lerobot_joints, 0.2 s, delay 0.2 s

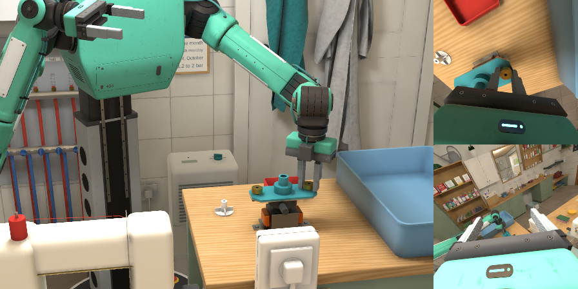R joints 42 34 -3 141 -118 73 28, 500 -167 504, 73 68 -7, 67 -72 -17, 110. L joints 55 26 -48 81 -125 105 159, 676 204 109, 0 -1 -100, 85 52 0, 26. Torso joints 744. Base. Camera 1683 -671 733, -79 48 -37, 52 85 0
{"right_j1.pos": 41.9, "right_j2.pos": 33.8, "right_j3.pos": -2.7, "right_j4.pos": 140.9, "right_j5.pos": -118.4, "right_j6.pos": 73.4, "right_j7.pos": 28.0, "right_grip.pos": 100, "left_j1.pos": 55.5, "left_j2.pos": 26.4, "left_j3.pos": -48.3, "left_j4.pos": 81.2, "left_j5.pos": -125.3, "left_j6.pos": 105.5, "left_j7.pos": 159.4, "left_grip.pos": 23, "t1.pos": 744.3, "forward.pos": 0.0, "left.pos": 0.0, "turn_left.pos": 0.0}

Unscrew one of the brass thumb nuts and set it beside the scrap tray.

{"right_j1.pos": 41.9, "right_j2.pos": 33.8, "right_j3.pos": -2.7, "right_j4.pos": 140.9, "right_j5.pos": -118.4, "right_j6.pos": 73.4, "right_j7.pos": 28.0, "right_grip.pos": 100, "left_j1.pos": 54.6, "left_j2.pos": 25.8, "left_j3.pos": -46.6, "left_j4.pos": 81.0, "left_j5.pos": -126.4, "left_j6.pos": 106.2, "left_j7.pos": 169.2, "left_grip.pos": 0, "t1.pos": 744.3, "forward.pos": 0.1, "left.pos": 0.0, "turn_left.pos": 0.0}
